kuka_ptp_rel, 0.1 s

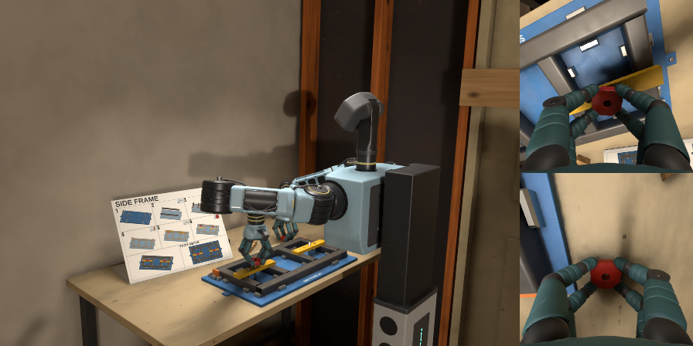R joints 89 36 -107 76 -86 72 -138, 553 -209 871, 0 1 -100, 100 -4 0, 20, tips 19 -19 129, 19 18 130, -19 17 130, -19 -19 130. L joints 104 57 -113 130 -91 77 140, 359 179 932, 0 0 -100, 38 92 0, 20, tips 19 19 130, 19 -17 130, -19 -17 130, -19 19 130. Torso joints 705. Base. Camera -682 1265 1531, 67 -71 -19, -73 -69 1

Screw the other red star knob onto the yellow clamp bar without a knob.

R: PTP_REL {A1 1.04, A2 0.86, A3 0.22, A4 1.95, A5 0.09, A6 0.92, A7 0.49}
R: GRIP(5.5)
L: GRIP(4.7)
L: SET_index({index_x 0.0, index_y 0.0, index_z 1.0})
L: SET_ring({ring_x 0.5, ring_y 0.0, ring_z 0.9})
